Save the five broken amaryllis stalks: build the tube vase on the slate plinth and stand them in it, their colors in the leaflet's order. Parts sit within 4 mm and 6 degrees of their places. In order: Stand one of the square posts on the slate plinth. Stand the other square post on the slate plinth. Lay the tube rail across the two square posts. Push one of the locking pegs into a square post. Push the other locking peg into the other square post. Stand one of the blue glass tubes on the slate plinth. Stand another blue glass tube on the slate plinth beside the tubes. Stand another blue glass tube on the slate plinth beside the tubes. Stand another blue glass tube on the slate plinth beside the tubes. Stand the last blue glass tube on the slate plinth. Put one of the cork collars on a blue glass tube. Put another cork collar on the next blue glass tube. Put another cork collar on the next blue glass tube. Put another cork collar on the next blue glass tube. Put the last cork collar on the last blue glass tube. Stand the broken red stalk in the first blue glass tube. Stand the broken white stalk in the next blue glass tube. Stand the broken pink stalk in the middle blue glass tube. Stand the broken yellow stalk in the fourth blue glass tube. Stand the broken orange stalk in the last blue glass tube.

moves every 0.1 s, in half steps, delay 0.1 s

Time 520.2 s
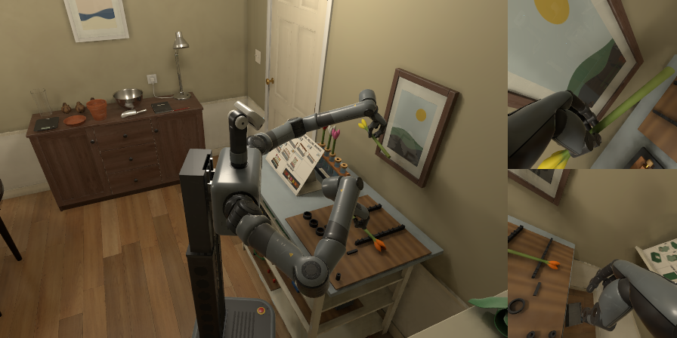C534 R594720482500600500600500495014t517525623i525568625m506544575r487540567e540691400 L647699623484597515403487480008t517466623i525442624m506442624r486458557e549685615

R500500500 L475502545537496509500
L474502543537496509500
L473504540537496509500
L473502540537496509500
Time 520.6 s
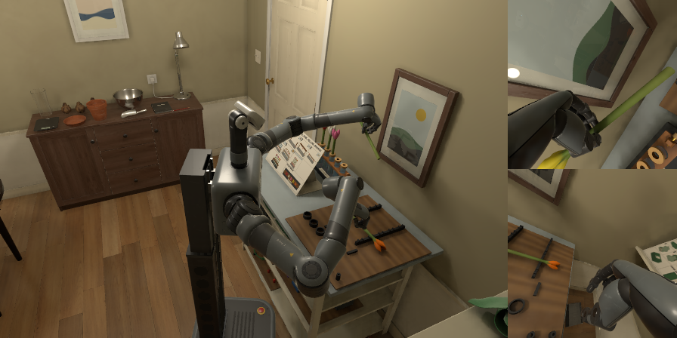C534 R594720482500600500600500495014t517525623i525568625m506544575r487540567e540691400 L642699634477589540404487474008t517466623i525442624m506442624r486458557e546685618

L475504537535498507500
L474504535534498509500
L471504532536498510500
L471504529537498509500
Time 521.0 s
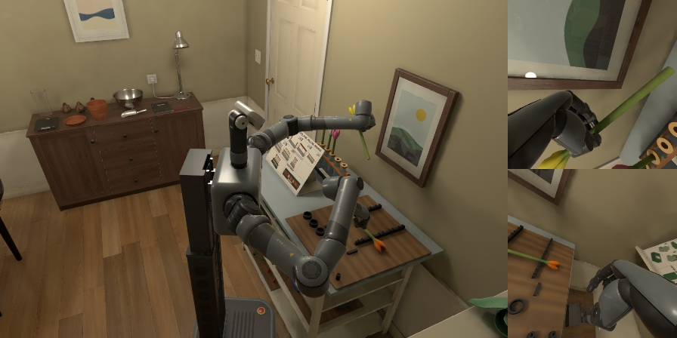C534 R594720482500600500600500495014t517525623i525568625m506544575r487540567e540691400 L636700643471573562406489468008t517466623i525442624m506442624r486458557e542685622

L474506524537500509500
L473506521536500510500
L472504518536500510500e479494515
L472506516536500510500
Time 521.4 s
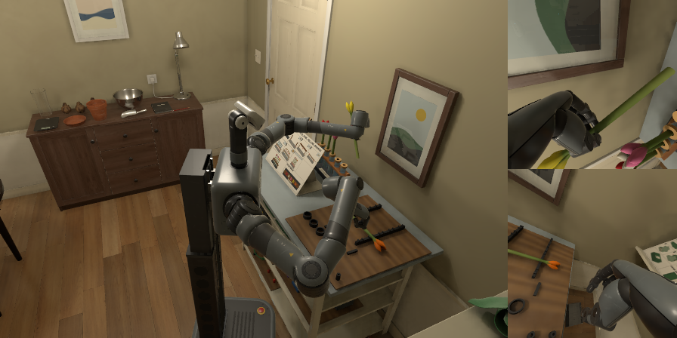C534 R594720482500600500600500495014t517525623i525568625m506544575r487540567e540691400 L630700649467552579406492466008t517466623i525442624m506442624r486458557e537686625

L471504513534502509500
L470506510534502509500
L471506506536502510500
L473508502536504510500
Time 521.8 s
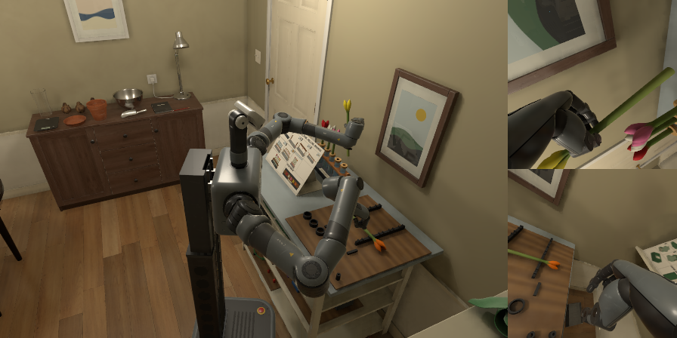C534 R594720482500600500600500495014t517525623i525568625m506544575r487540567e540690400 L623700653465527590406495465008t517466623i525442624m506442624r486458557e532685628

L476512502533504508500
L478520501528502508500
L487530499520502505500
L494534499
